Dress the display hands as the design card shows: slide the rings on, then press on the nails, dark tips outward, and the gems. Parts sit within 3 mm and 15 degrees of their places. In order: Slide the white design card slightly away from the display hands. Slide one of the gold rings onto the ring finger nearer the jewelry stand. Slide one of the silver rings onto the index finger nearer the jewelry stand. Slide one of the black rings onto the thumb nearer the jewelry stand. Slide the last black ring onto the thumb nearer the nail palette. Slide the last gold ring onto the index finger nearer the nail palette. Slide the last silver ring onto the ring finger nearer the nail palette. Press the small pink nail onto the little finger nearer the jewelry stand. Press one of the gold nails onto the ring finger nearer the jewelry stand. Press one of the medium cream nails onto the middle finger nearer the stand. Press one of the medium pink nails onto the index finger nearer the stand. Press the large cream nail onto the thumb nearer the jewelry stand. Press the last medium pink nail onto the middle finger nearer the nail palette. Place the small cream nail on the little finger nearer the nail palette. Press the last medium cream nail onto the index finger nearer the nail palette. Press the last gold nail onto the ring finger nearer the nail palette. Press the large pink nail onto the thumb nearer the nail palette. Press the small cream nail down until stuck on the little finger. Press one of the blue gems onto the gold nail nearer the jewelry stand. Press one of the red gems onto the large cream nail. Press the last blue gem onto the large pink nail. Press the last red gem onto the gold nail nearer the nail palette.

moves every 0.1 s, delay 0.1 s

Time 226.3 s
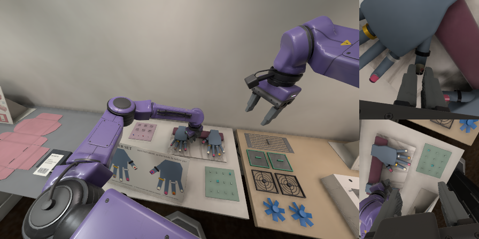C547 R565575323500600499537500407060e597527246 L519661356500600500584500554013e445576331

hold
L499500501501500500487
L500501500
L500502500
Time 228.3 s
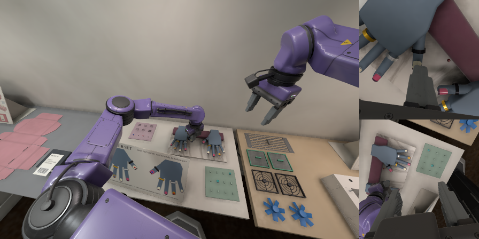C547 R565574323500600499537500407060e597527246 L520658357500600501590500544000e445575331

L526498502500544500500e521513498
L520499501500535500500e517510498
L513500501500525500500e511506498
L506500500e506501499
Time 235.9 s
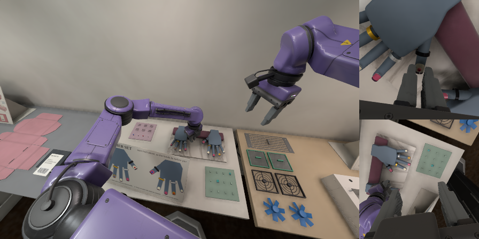C547 R565575323500600499537500407060e597527246 L518660356501600500583499555013e443575331

L500502500
L500503500
L500503500
L500504499
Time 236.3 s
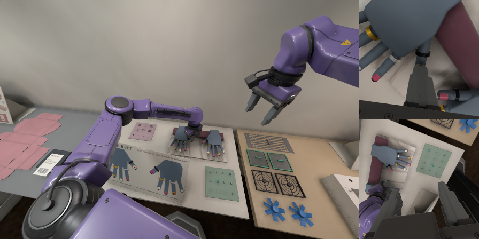C547 R565575323500600499537500407060e597527246 L518660356501600500583499555000e443576331

L500505499
L500506499
L500506500
hold
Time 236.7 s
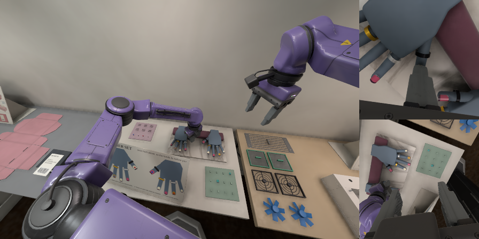C547 R565574323500600500537500407060e597527246 L518661357501600500583499555000e444576332

hold
hold
hold
hold
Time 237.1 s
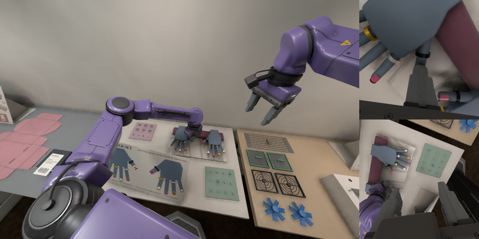C547 R565575323500600500537500407060e597527246 L518661357501600500583499555000e444576332

hold
hold
hold
L499500499
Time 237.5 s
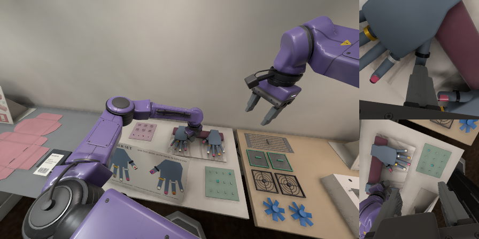C547 R565574323500600500537500407060e597527246 L518661357501600501583499555000e444576332

L498494500500501501500
L492488501500502501500
L482483503500504500500e480492499
L461484506500507500500e462494497
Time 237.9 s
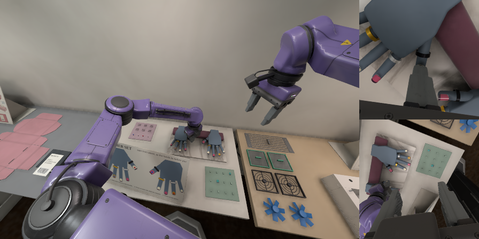C547 R565575323500600499537499407060e597527246 L517660356500600500584500554000e443575331

L441488510500510500517e446499493
L428494514500512500500
L424498514500513500500
L424500514500513500500
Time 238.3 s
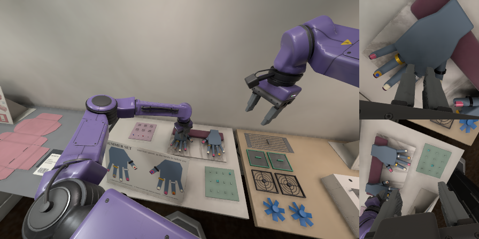C547 R565574323500600500537500407060e597527246 L501655360500600501589499546017e427573329

L424500513500513501500e444503475
L424500513499513501500e449506473
L424500514499513501500e453507471
L424500514500513501500
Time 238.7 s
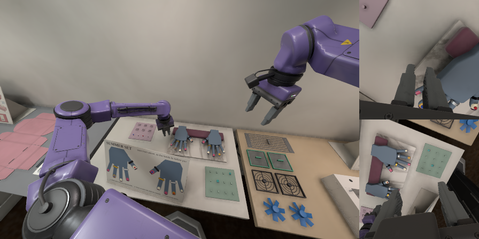C547 R565574323500600499537500407060e597527246 L475655364501600501595499531017e407574321

L424500514500513501500
L424500513500513501500
L425501513500513500500
L425505513500513500500
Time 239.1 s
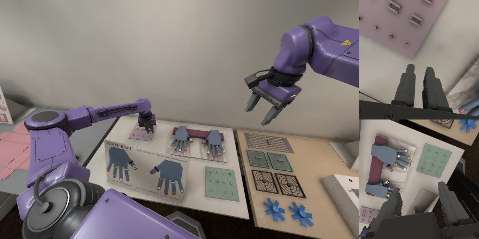C547 R565575323500600499537500407060e597527246 L448655369500600500599500516017e393576310

L428511513500513500500
L438523512500513501500
L453534509500513501500
L473534505500511501500
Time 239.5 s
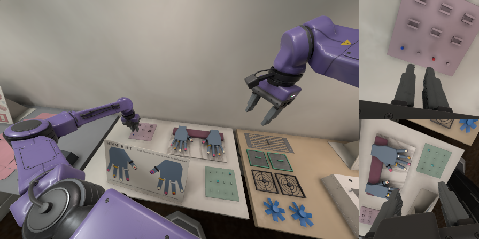C547 R565574323500600500537500407060e597527246 L423658374501600500600499500017e386577303

L487528502501507501500
L497515501501504500500
hold
hold
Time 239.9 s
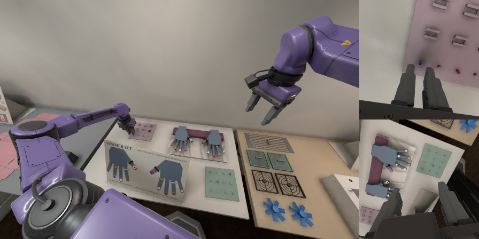C547 R565575323500600499537500407060e597527246 L416669375500600500600500490017e387578304

hold
hold
L501504500
L502508500499500501500
L501512499
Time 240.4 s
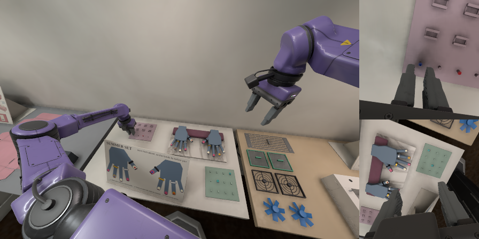C547 R565575323500600499537500407060e597527246 L416669375500600501599500490017e387579304

L501512500
L500510500
L500507500
L500504500
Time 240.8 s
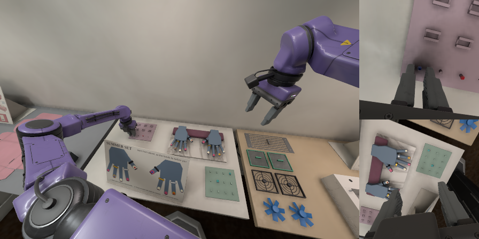C547 R565575323500600499537500407060e597527246 L416673375499600500599501490017e389579306

hold
hold
hold
L500500500500500500489
hold
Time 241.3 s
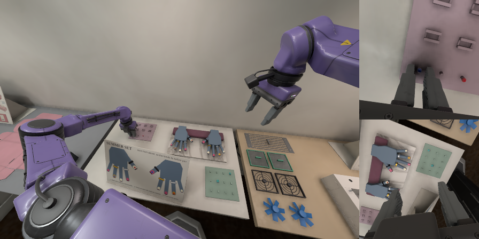C547 R565575323500600499537500407060e597527246 L416674375499600500599501490017e389579306

hold
hold
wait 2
L500492499
L501484499
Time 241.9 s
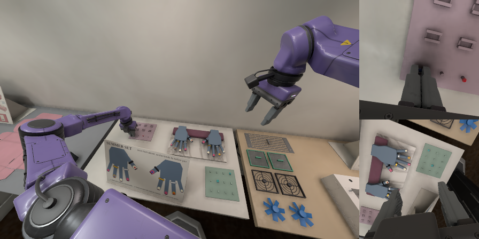C547 R565575323500600499537500407060e597527246 L416674375499600500599501490006e389579307

L502474499500501500500
L506469499500503500500
L521462496500507500500
L539458493500510500500e498496497
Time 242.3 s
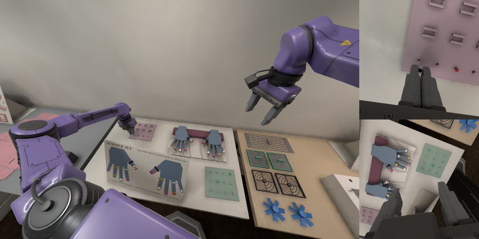C547 R565575323500600499537499407060e597527246 L417666375500600500599500488006e387578304

L558465489500513500500e505496506
L569478486500513500500e513497516
Re500499500 L576491485499514500500e521497523
L577498484499513500500
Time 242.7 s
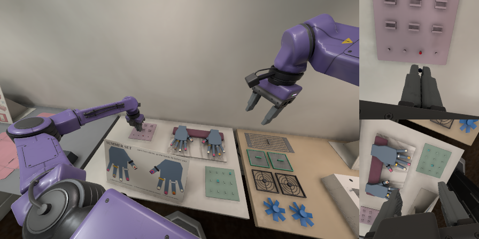C547 R565574323500600499537500407060e597527246 L437654371499600500596501473006e388576305

L578500484499514499500
L577500484500513499500
L577500484500514499500e540499531
L577500484500513499500e543501529
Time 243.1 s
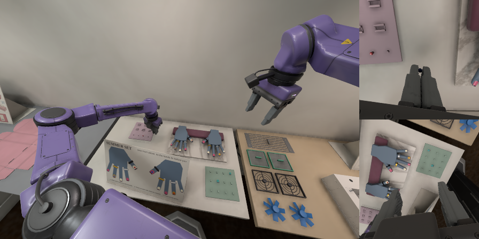C547 R565574323500600499537499407060e597527246 L463654365499600500591500458006e399575315

L577500484500513499500
L577500485500513499500
L577500484501513500500
L577500485501514500500e560502519
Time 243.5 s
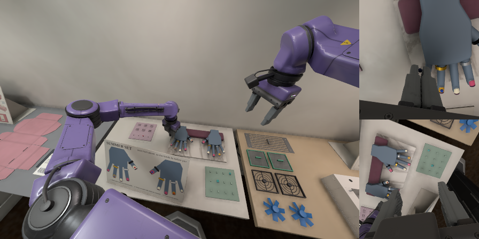C547 R565575323500600499537499407060e597527246 L490655360500600500583500444006e415575325

L577500484501514500500e562504514
L576500485500514499500e565508509
L571501486500513499500e561509504
L563504487500513499500
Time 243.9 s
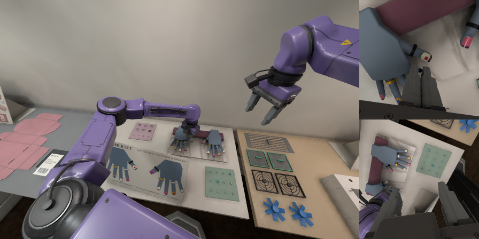C547 R565574323500600499537499407060e597527246 L516655355499600500573501431006e437576331

L547507491500510499500
L530509494500507499500
L514506498
hold
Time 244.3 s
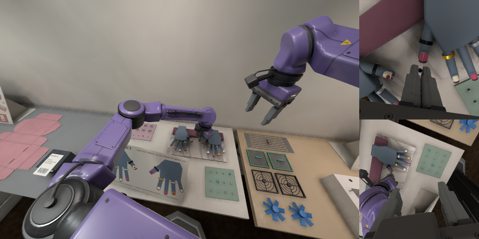C547 R565575323500600499537500407060e597527246 L532657352499600500564500423006e454579331

hold
hold
hold
L502503502501501500500
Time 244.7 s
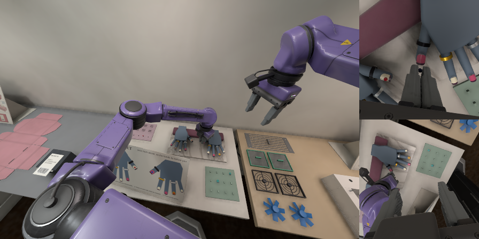C547 R565574323500600499537500407060e597527246 L533657351500600500564500423006e455579330

L504506503
L504508504
L504508504
L503508503
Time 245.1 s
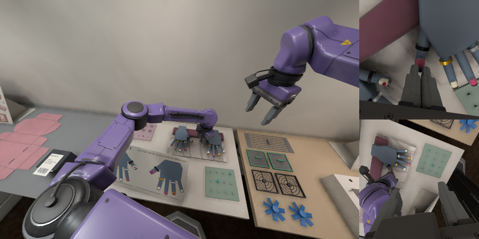C547 R565574323500600499537500407060e597527246 L534659352500600500563500422006e456580330

L502507502
L501506500
L500504500
hold
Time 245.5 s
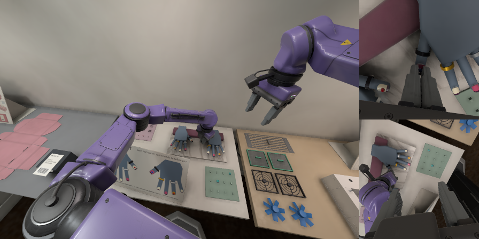C547 R565574323500600499537500407060e597527246 L535662353500600500563500423006e458582330

hold
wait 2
L500501500499500501510
L500501500499500500507
hold
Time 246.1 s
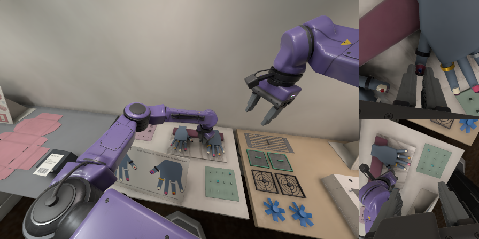C547 R565574323500600499537500407060e597527246 L535662353500600500563500423015e458582330

L500500500500500500500
L500497500
L500494500
L501492500
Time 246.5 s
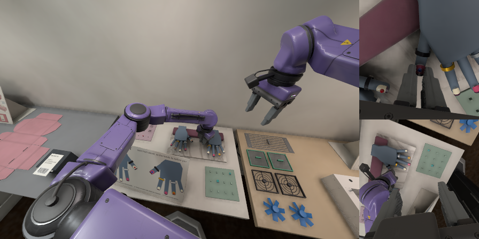C547 R565574323500600499537500407060e597527246 L535662353500600500563500422013e458582330

L501493501
L502495502
hold
hold
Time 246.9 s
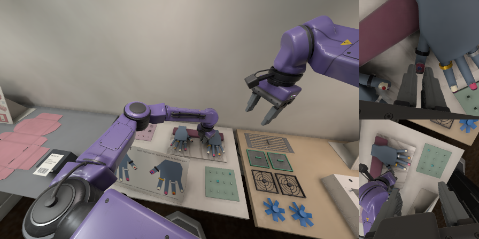C547 R565574323500600499537500407060e597527246 L535660354500600500563500423013e458581330

L500500500
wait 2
L500501500500500500487
L500502500
L500503500
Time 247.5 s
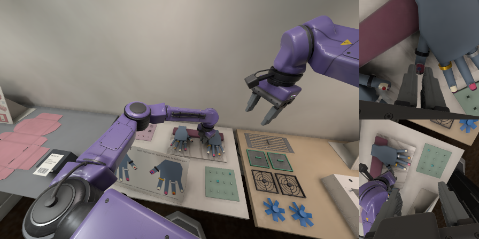C547 R565574323500600499537500407060e597527246 L535660354500600500563500422000e459581330

L500503500
L500503500
L500503500
L500505500
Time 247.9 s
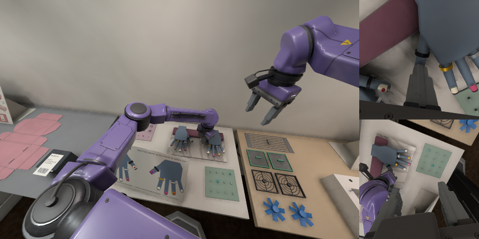C547 R565574323500600499537500407060e597527246 L535661354500600500563500422000e459581330

L500506500
hold
L499506499
hold
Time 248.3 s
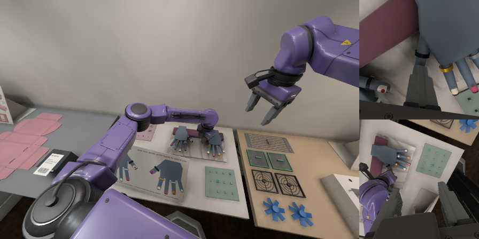C547 R565574323500600500537500407060e597527246 L536661354500600500563500422000e460582330

hold
hold
hold
L500500500e499504500
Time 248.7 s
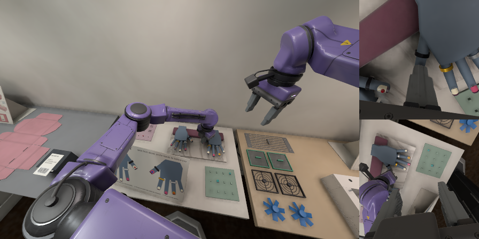C547 R565574323500600500537500407060e597527246 L536661354500600500563500422000e459582330

L498494500
L492488501500498500500
L481483503500496500500
L461484507500491500500
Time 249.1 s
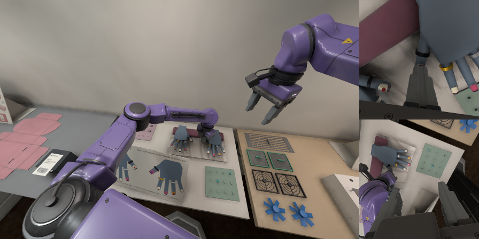C547 R565574323500600499537499407060e596526246 L535659354500600500563500423000e458581330

L442489510500487500517e446488504
L429494513500484500500e435490501
L424498514500483500500e433493496
L423500514499483500500e435496491
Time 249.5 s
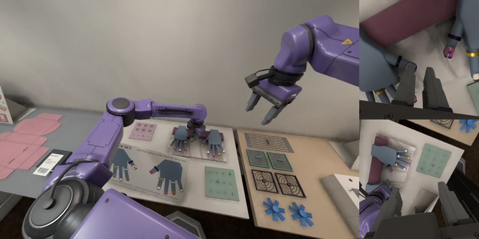C547 R565574323500600500537500407060e597527246 L518655357500600501573500432017e441577332

L424500514499483501500e437497486
L424500513499483501500
L424500513500483501500
L424500514500483501500
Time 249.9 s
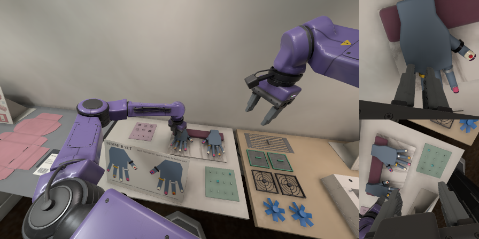C547 R565575323500600499537500407060e597527246 L492655362500600500585500448017e420576327

L424500514500483501500
L424500514500483501500e454503471
L425501514500483500500
L425505513500483500500
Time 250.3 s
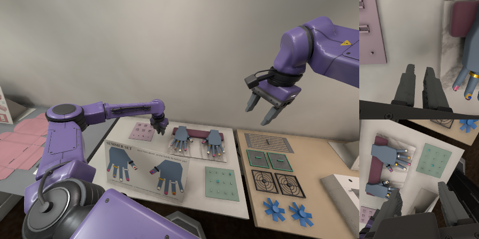C547 R565575323500600499537500407060e597527246 L466655366500600500594500466017e402575318

L428511513500483500500
L439524511500483501500
L454534508500484501500
L473535505500487501500
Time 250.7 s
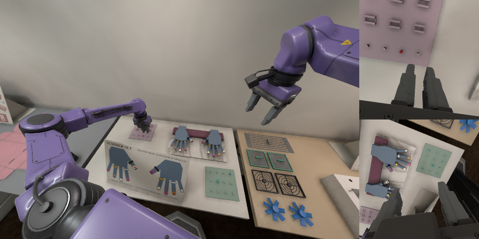C547 R565574323500600500537500407060e597527246 L441658371500600500599500486017e392576309

L487527503500491501500
L496515501
L499506499500498500500
L500501499
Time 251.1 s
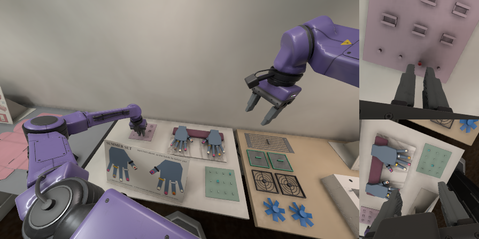C547 R565574323500600499537500407060e597527246 L434669372499600500600501499017e392578309

hold
hold
L501504501
L501507501500499500500
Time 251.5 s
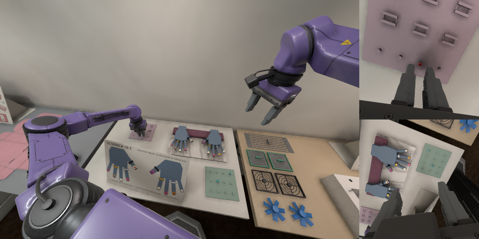C547 R565574323500600499537500407060e597527246 L434669372499600500600501499017e392578309

L501511500
L501511500
L500510500
L500507500
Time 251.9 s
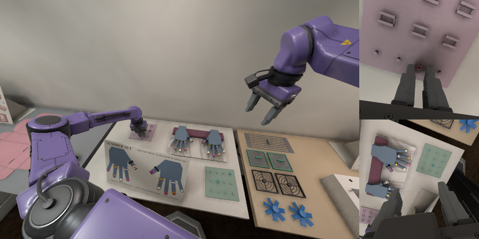C547 R565574323500600499537500407060e597527246 L434672372500600500600500500017e393579310

L500504500
hold
hold
hold
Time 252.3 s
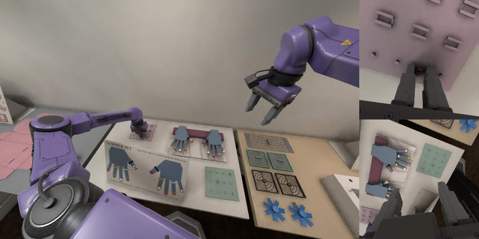C547 R565574323500600499537500407060e597527246 L434674372499600500600501500017e393579311

L500499500500500499489
hold
hold
L500500500
hold
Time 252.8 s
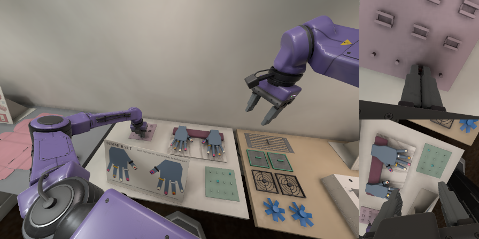C547 R565574323500600499537500407060e597527246 L434674372500600500600500500006e393579311

L500500500500500500497
L500500500500500500505
hold
hold
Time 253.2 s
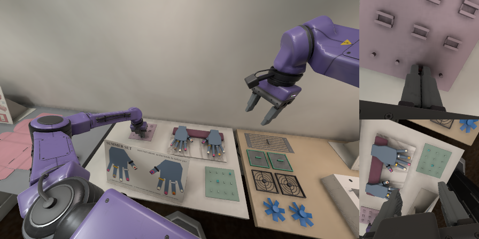C547 R565574323500600499537500407060e597527246 L434674372500600500600500500006e393579311

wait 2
L500492499
L500484499
L501475499
L505470498
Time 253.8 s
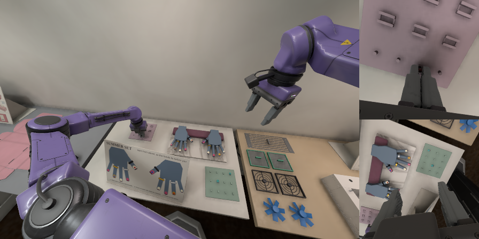C547 R565575323500600499537499407060e597527246 L434671372500600500600500500006e392579310

L520462493e496494495
L537458487e500494500
L555466481e508495509
L565479477
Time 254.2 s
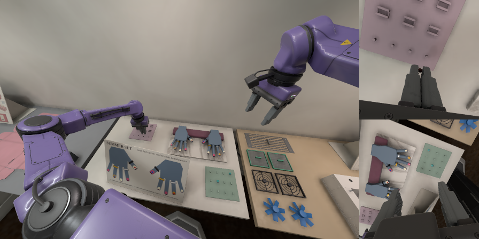C547 R565574323500600499537499407060e597527246 L442658370501600500600499500006e391577308

L571492475
L573497474
L573500474500500500500e536496528
L573500474e541498528
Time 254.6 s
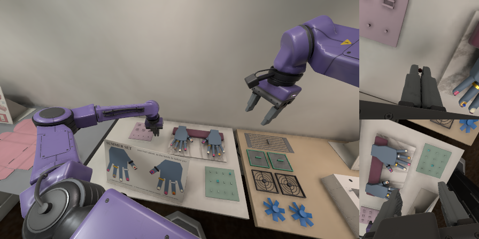C547 R565574323500600499537499407060e597527246 L466654361500600500600500500006e398574315

L573500474
L573500474
L573500474
L573500474e557498519
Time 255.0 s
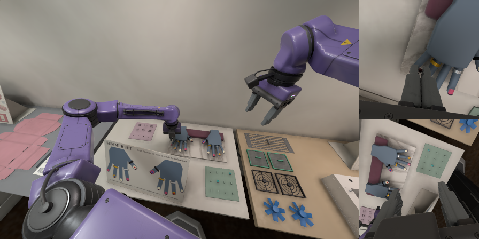C547 R565574323500600499537499407060e597527246 L491655352499600500600501500006e414573325

L573499475e560500515
L572500474e564504511
L572499474e566503506
L572500474e566505501
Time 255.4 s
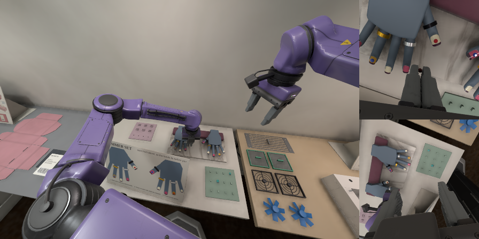C547 R565575323500600499537499407060e597527246 L516655343499600500600501500006e435573331

L573500475e568506495
L572501475e567507490
L568503476e564508485
L560505479e556511482
